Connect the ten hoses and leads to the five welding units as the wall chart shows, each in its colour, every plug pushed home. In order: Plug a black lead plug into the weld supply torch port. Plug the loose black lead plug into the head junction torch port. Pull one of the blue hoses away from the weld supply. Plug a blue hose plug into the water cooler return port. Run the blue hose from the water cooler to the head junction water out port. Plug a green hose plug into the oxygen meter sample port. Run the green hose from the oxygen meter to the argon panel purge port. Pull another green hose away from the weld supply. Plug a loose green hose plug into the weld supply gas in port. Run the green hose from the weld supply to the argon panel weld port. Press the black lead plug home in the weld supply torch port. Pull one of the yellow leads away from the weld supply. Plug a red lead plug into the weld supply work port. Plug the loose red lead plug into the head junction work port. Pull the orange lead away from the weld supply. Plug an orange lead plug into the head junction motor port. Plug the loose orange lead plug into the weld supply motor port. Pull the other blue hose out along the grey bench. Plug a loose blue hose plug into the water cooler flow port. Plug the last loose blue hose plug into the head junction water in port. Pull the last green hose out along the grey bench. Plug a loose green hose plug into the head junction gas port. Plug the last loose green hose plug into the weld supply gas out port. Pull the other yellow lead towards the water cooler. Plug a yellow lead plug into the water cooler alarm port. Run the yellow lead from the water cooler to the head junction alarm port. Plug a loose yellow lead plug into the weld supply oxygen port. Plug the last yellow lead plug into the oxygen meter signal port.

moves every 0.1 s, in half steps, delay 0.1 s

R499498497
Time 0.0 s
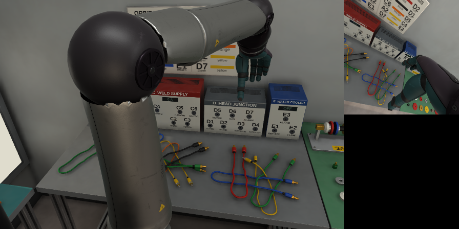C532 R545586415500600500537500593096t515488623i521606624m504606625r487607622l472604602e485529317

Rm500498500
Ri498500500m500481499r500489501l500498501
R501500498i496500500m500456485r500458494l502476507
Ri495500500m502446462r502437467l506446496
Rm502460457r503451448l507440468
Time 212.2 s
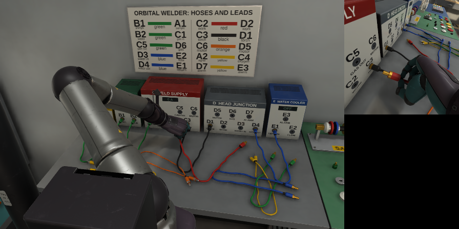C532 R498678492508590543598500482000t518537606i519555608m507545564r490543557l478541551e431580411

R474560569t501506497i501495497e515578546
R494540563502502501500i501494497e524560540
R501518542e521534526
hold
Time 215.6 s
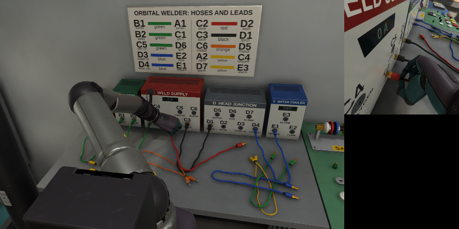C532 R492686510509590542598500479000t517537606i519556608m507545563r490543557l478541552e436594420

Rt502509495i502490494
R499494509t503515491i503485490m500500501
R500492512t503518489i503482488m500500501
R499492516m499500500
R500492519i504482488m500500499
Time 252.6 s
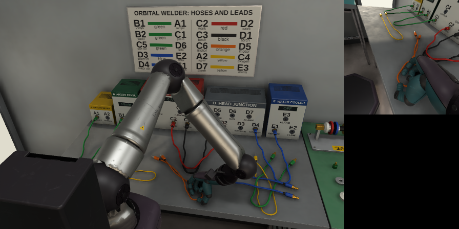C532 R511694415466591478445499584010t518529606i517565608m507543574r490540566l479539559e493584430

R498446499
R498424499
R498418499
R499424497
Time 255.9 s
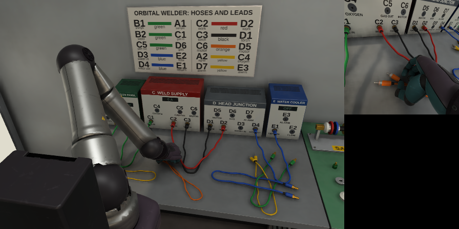C532 R484691465475591533580500560005t518533606i518562607m506543574r490540566l479539559e432570427

hold
hold
Rt499499502
Rt499498502
hold
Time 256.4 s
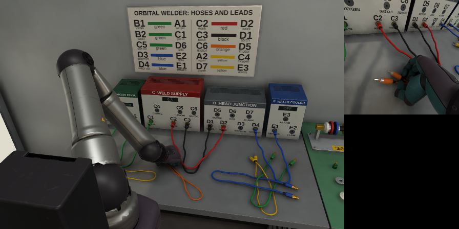C532 R484694465476591533581500559005t518533605i518563608m506543575r490540566l479539559e430573429

Rt499503502i500495500
hold
Rt499500501i500495500
R503504499t499496501i500495500
Ri500495500
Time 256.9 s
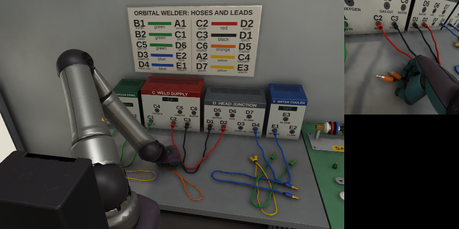C532 R483694465476591533581500559001t518535605i518558608m506543575r490540566l479539559e430573429

Rt499498502i500499500
Rt499502501i500499499m500500499r500500499l500500499
Rt500504500i501497498m500500497r500500497l501500497
Rt500504500
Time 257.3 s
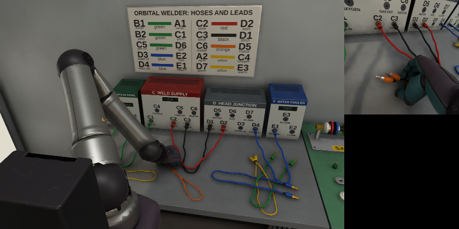C532 R484694465476591533581500559001t518534605i519555607m506543574r490540566l479539559e430573429

Rt500503500i501496498m500500497r500500497l501501497
Rt499503500m500500497r500500497
R503496499m500500497l500500498
R503488499t499503500m500500497r500500497l500500498e494494494
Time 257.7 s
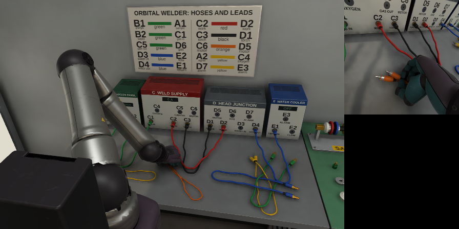C532 R484694465476591533581500559000t519536604i519554607m507543570r490540562l479540556e430573429

R503472499m500500497l500500498e497476483
R502460497m500500497r500501497l500501498
R501464496t500504499i500496498m500500497l500501498
hold
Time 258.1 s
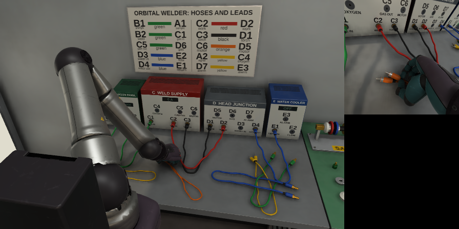C532 R484691465476591533581500559000t518536605i519554607m507543566r490540559l479540553e430571427

R501490498t500502500i500497500m500501498r500501499l500501499
Rt500501500i500498500m500501500r500501500l500500501
Rm500500502r500501502
Rt500502499m500500503l501499502
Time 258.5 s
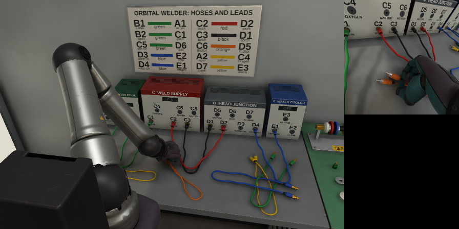C532 R484689465476591533581500559000t518536606i519553608m507544564r490541557l478541552e430568425

R502494497t500503499i500497498
R509474497500506500500
R518446495500514500500i501497498
R534416496498526499500
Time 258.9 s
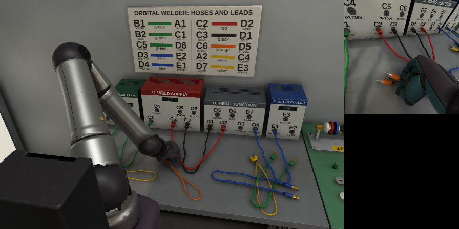C532 R484688465476591533581500558000t517536606i519553608m507544567r490542559l479540554e431567425

R549400499497536498500
R575410513497544498500m500500499
R597434528496548499500
R616462542494552498500t500504498i500496498r499500499l500501499
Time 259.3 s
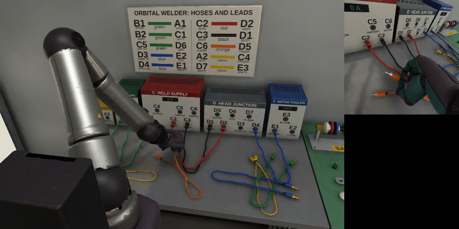C532 R491674466483592535590500544000t517536606i519553608m507544567r490542559l479540554e432554414

R625482551494556498500t500503499
R627492555494556498500
R626496556494556498500t501504498i501496498m500500499
R626498556496552499500t501505498i501495498m500501498r500501499l500500499
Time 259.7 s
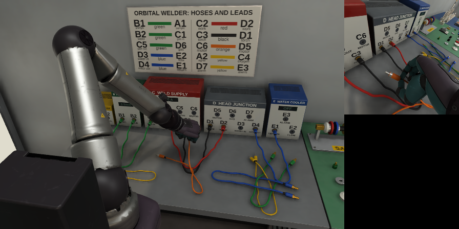C532 R511669473494593536599500515000t517536606i519553608m507544566r490542558l478541553e438556417

R623500561496548499500t501506497i501494497r500501498e555562562
R611504571496540499500t500504498i500496498e563566561
R596508580497532501500
R570510579498522499500i501496498m500499501r500500501
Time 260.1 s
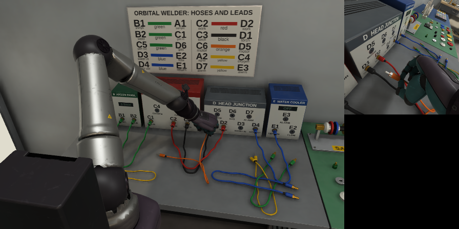C532 R530670484504594533599500488000t517536606i519552608m507545564r490543557l478541552e446565427

R544508567t501505498r500500501
R521504545t501506497i501495497m500500499r500500499
Rt501507497i501494496l500500499
R503500507t501505498i501496498
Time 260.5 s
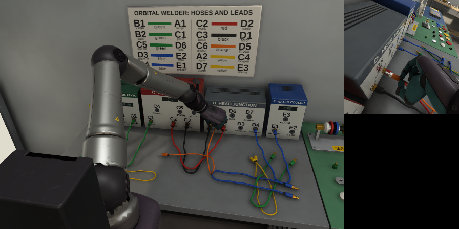C532 R539671495507595532598500479000t517536606i519553608m507544564r490543557l478541552e453574434

Rt501504498i501497498m500500501r500500501l501500500
Rl501500501
Rm500500502l501500502
R501498498
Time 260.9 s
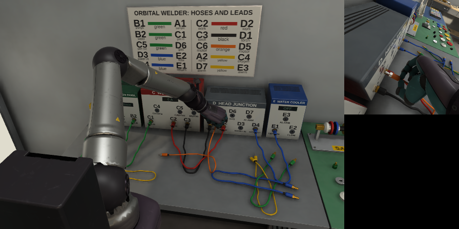C532 R540671496507595532598500479000t518536606i519553608m507545564r490543557l478541552e453574434

R503498502
R506498506
R505498511
R504498512
R502492511
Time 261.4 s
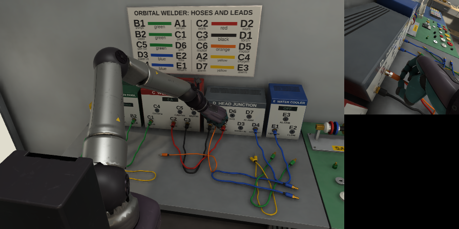C532 R540671497507595532598500479000t518536606i519553608m507545565r490543558l478541553e454575434

R501488510
R501484510i500496498r500499501
R500484514t501505498i501495497r500499500
Rt502506498i501494497m500500499r500500499l500500499
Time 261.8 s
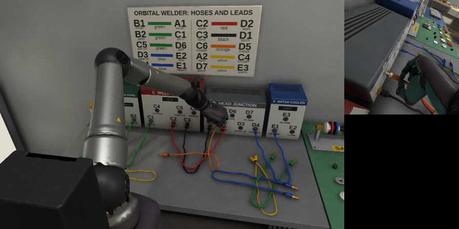C532 R541670498507595531598500478000t517536606i519553608m507545565r490542558l478541553e454575435

Rt502506497i501493496m500500498r500501498
Rt503507497i501492495l500501498
Rt504508496i502491495
Rm500500499
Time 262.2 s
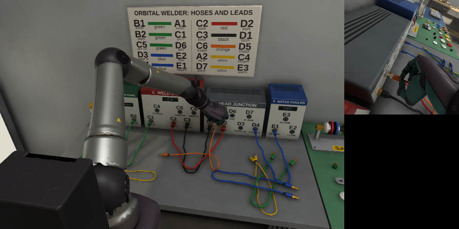C532 R541669499507595531598500478000t515536606i519554609m507545564r490543557l478542551e455575435

Rr500500499
R497494508
R498496496
R498498484
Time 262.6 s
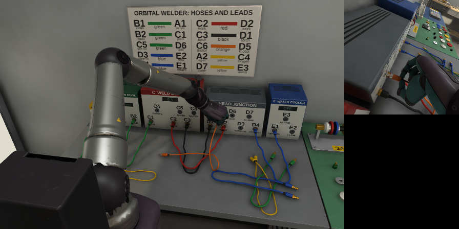C532 R541669499507595531598500478000t515536606i520554609m507545563r490543556l478542551e455575435

hold
R500498486
hold
Rt501506498i500495497
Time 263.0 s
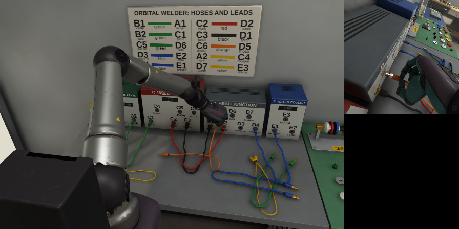C532 R541669497507595532598500479000t517537606i520552608m507545563r490543556l478542551e454574434

Rt501504499i500496498
Rm500500502r500500501l501499501
Rr500500502l501499502
R503506499m500500502
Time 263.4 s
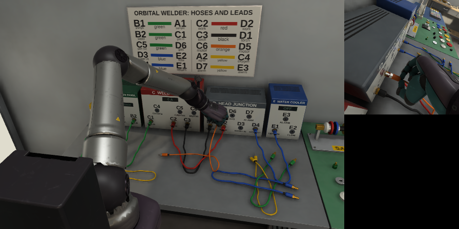C532 R541669497507595532598500479000t516536607i519553609m507545564r490543557l478541551e454574434

R506514502
R506518502
hold
hold
